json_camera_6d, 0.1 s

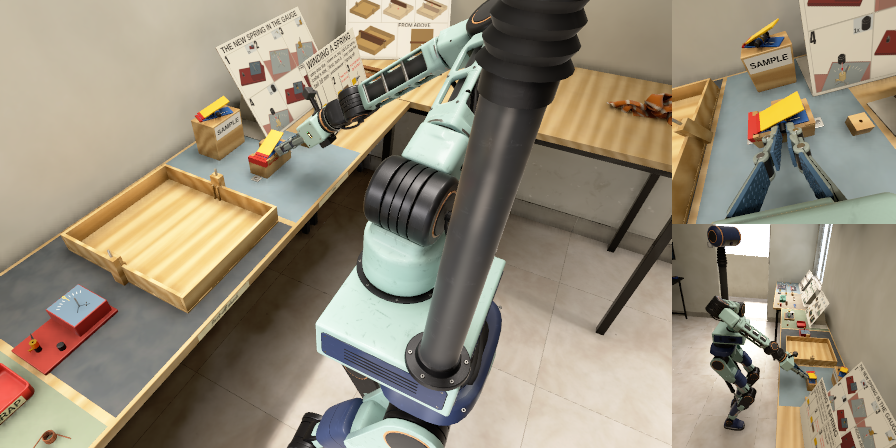R -141 -208 1213, -66 23 71, 48 -60 64, 10. Base. Camera 732, 0 -74 -67
{"arm": {"position": [-0.141, -0.208, 1.213], "rotation": [-0.575, -0.768, -0.283, 0.483, -0.598, 0.640], "gripper": 0.010}, "base": [0.000, 0.000, 0.000]}

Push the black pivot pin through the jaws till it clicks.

{"arm": {"position": [-0.146, -0.210, 1.214], "rotation": [-0.569, -0.769, -0.292, 0.481, -0.599, 0.640], "gripper": 0.007}, "base": [0.000, 0.000, 0.000]}
